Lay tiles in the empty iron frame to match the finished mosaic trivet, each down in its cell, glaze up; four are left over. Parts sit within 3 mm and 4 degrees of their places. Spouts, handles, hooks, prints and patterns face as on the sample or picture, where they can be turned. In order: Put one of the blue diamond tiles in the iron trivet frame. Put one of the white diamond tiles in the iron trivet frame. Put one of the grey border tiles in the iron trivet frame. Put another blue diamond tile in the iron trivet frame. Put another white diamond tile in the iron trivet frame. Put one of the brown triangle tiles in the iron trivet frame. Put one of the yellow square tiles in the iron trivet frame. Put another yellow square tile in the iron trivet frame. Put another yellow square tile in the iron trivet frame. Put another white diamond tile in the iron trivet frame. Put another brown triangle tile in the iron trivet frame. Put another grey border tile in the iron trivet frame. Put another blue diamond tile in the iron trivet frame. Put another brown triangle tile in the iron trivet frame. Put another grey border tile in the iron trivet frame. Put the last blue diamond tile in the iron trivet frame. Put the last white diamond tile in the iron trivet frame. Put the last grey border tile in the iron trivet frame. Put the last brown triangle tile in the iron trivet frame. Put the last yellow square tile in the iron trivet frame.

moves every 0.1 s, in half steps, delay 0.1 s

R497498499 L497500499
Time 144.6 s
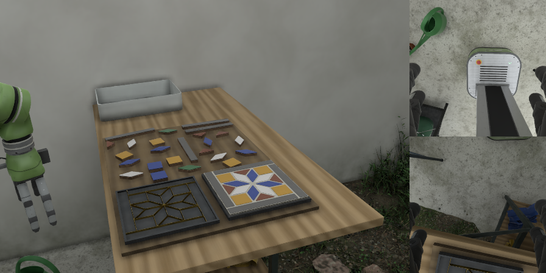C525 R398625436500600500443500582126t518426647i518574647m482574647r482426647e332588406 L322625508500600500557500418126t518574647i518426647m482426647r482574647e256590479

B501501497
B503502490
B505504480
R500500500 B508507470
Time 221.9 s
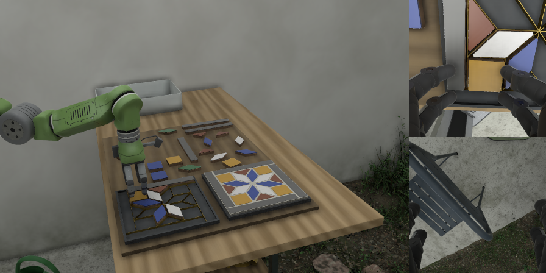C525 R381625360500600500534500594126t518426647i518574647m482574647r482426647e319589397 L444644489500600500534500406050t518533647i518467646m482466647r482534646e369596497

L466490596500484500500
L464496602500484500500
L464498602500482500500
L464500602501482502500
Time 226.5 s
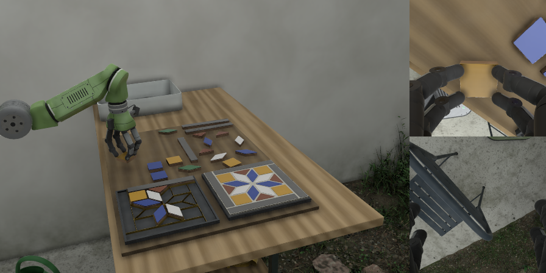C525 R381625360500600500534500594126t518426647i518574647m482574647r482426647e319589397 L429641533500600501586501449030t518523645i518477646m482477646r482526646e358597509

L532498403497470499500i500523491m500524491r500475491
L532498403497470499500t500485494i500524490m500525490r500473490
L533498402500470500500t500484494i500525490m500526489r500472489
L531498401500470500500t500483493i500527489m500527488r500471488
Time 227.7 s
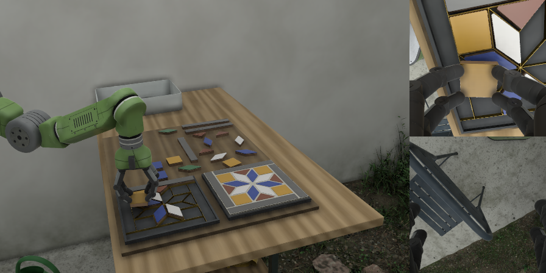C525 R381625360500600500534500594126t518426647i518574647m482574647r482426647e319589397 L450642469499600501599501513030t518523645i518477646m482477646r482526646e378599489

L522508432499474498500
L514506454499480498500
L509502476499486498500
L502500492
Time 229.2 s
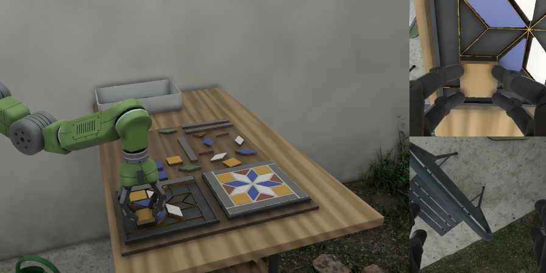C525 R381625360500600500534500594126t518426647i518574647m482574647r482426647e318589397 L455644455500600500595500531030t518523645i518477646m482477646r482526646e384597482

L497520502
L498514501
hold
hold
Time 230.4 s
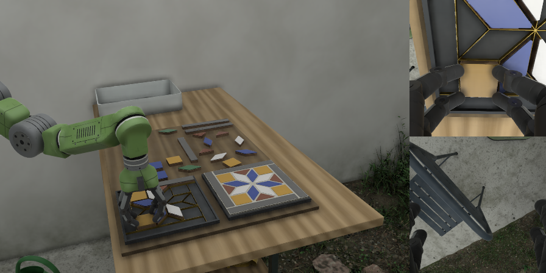C525 R381625360500600500534500594126t518426647i518574647m482574647r482426647e318589397 L455648456501600500595499530032t518525645i518476645m482476646r482526646e383599482

Lt500504500i500495500m500494500r500505500
Lt500501500m500499500
hold
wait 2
L498492501
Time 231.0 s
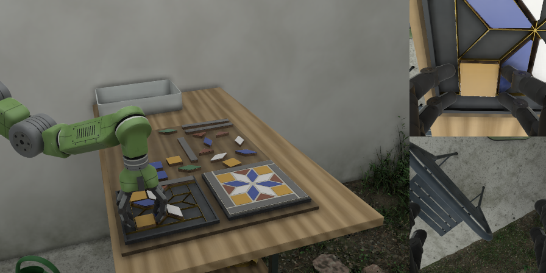C525 R381625360500600500534500594126t518426647i518574647m482574647r482426647e318589397 L455648456501600500595499530052t518534646i518466646m482466647r482534646e383599482

L498486504
L500480519
L504478540
L509480572500498500500
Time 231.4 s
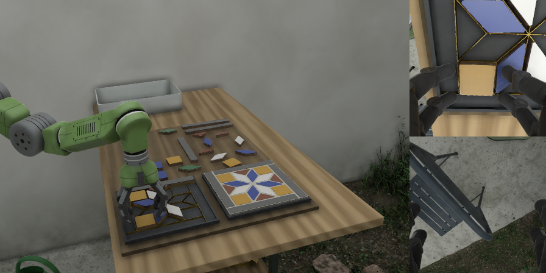C525 R381625360500600500534500594126t518426647i518574647m482574647r482426647e318589397 L455645458501600500595499530052t518534646i518466646m482466647r482534646e384598483

L510486597
L513492609
L514498611501498502500
L514498611
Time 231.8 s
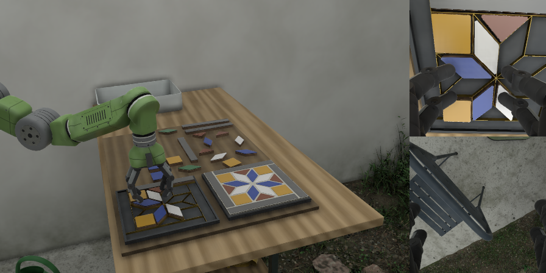C525 R381625360500600500534500594126t518426647i518574647m482574647r482426647e318589397 L458642478501600500595500531052t518534646i518466646m482467647r482534646e384598490

L513498609
L512498608
L512498608502498499500
L513498609
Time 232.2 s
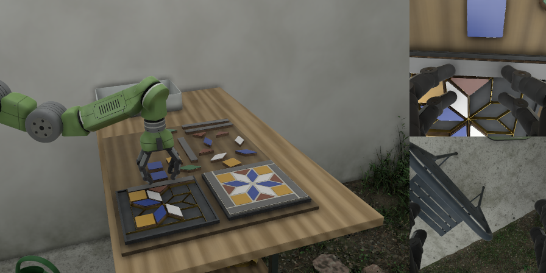C525 R381625360500600500534500594126t518426647i518574647m482574647r482426647e318589397 L462643502500600500595500532052t518534646i518466646m482467647r482534646e386597500

L513500609
L513502609500498500500
L512506608
L512510599
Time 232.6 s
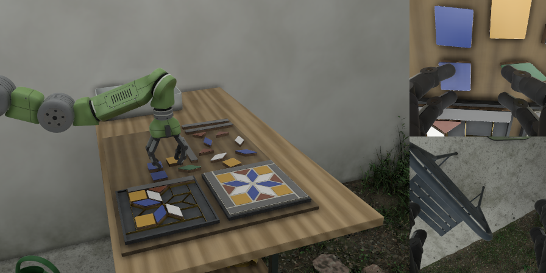C525 R381625360500600500534500594126t518426647i518574647m482574647r482426647e318589397 L465643525499600499594501534052t518534646i518466646m482467647r482534646e390594510

L510512585
L507510564502498499500
L504506540
L499502517
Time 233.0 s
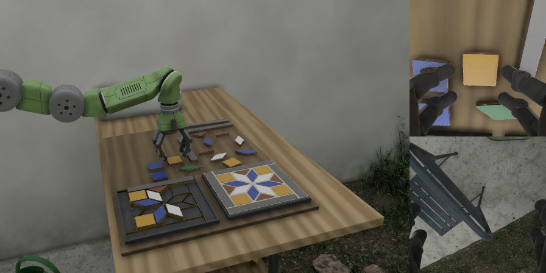C525 R381625360500600500534500594126t518426647i518574647m482574647r482426647e318589397 L467646542499600499594501534052t518534646i518466646m482467647r482534646e394590519

L498500504
hold
hold
hold
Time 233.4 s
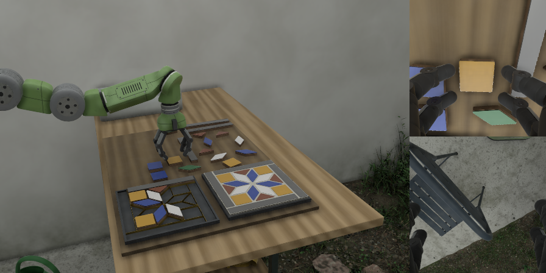C525 R381625360500600500534500594126t518426647i518574647m482574647r482426647e318589397 L467647543500600500594500534052t518534646i518466646m482467647r482534646e394589520

hold
L496496498
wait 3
L497510495
L497520495
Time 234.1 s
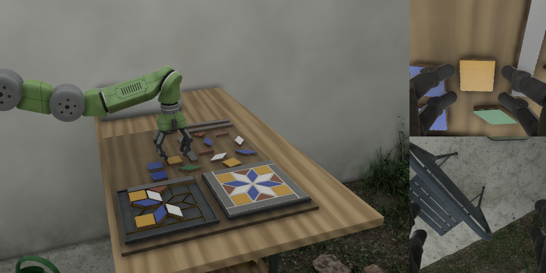C525 R381625360500600500534500594126t518426647i518574647m482574647r482426647e318589397 L467646543500600500594500534052t518534646i518466646m482467647r482534646e394590520

L495520496
L497514499
L497508499
hold
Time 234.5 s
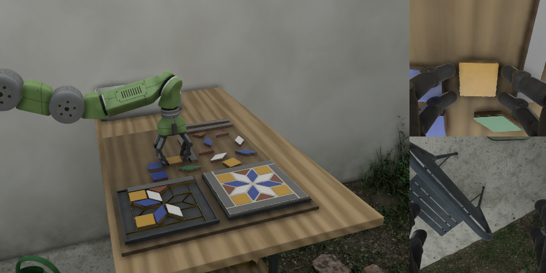C525 R381625360500600500534500594126t518426647i518574647m482574647r482426647e318589397 L467651542499600500594500534052t518534646i518466646m482467647r482534646e394591519

hold
hold
Lt500495500i500505500m500506500r500495500
Lt500489500i500511500m500511500r500489500
Lt500497500i500504500m500505499r500495500
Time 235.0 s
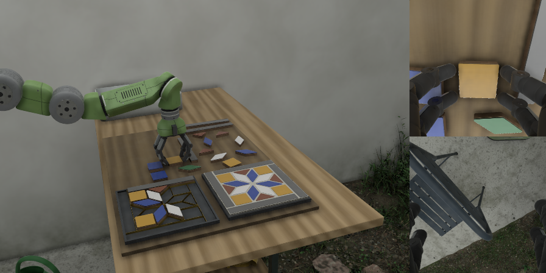C525 R381625360500600500534500594126t518426647i518574647m482574647r482426647e318589397 L467651542500600500594500534046t518531646i518469646m482469647r482531647e394591519

Lt500496499i500507498m500508498r500492498
Li500507498
Lt500493499i500509498m500509498r500491498
hold
Lt500495499i500507499m500508499r500492499
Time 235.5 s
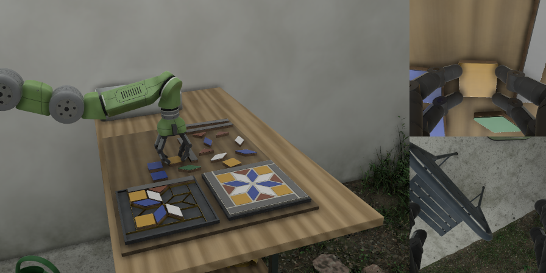C525 R381625360500600500534500594126t518426647i518574647m482574647r482426647e318589397 L467650542500600500594500534034t518526646i518475645m482476646r482525645e394591519

L497502499t500496499i500508498m500509498r500491498
L497500499t500496499i500509498m500510498r500489498
L497490499t500495498i500510497m500511497r500488497
L497470499t500494498i500512497m500513496r500486496
L499456491i500513496m500514495r500485495
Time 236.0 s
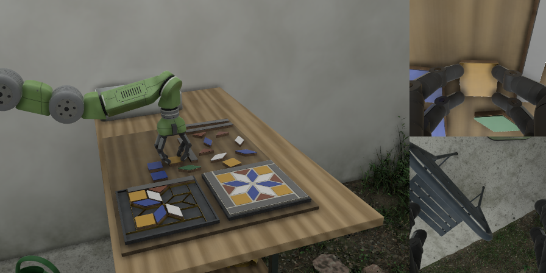C525 R381625360500600500534500594126t518426647i518574647m482574647r482426647e319589397 L467649542500600500594500534031t518523645i518476646m482476646r482526646e394590519

L500456474t500492498i500514496m500515495r500484495
L505468447500502500500t500491497i500516495m500516494r500482494
L510478421t500490497i500517495m500518494r500481494
L514488404500502500500t500489496i500518494m500519493r500479493
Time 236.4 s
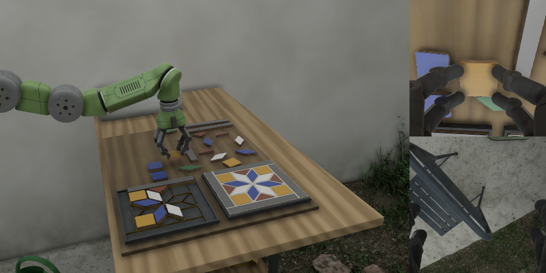C525 R381625360500600500534500594126t518426647i518574647m482574647r482426647e318589397 L468642535500600500594500534030t518523646i518477646m482477646r482526646e394589515

L516492401t500488496i500519493m500520493r500478493
L516498401i500521493m500522492r500477492
L513500400500502500500t500486495i500522492m500523491r500476491
L512504406i500523491m500524490r500474490
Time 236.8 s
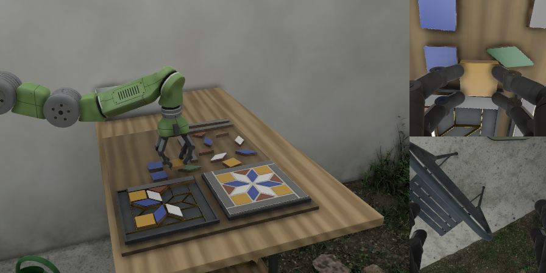C525 R381625360500600500534500594126t518426647i518574647m482574647r482426647e319589397 L472641516500600500594500533030t518523646i518477646m482477646r482526646e396589508

L510508414499502498500t500485494i500524490m500525489r500473489
L509506431t500484494i500526490m500527489r500472489
L506506452t500483493i500527489m500528488r500471488
L503502475t500482493i500528488m500529487r500469487
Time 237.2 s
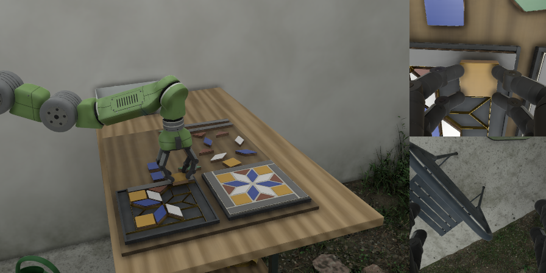C525 R381625360500600500534500594126t518426647i518574647m482574647r482426647e318589397 L475643498500600501595500532030t518523646i518477646m482477646r482526646e398589499

L498502489t500481492i500529487m500530486r500468486
Lt500480492i500530487m500531486r500467486
hold
hold
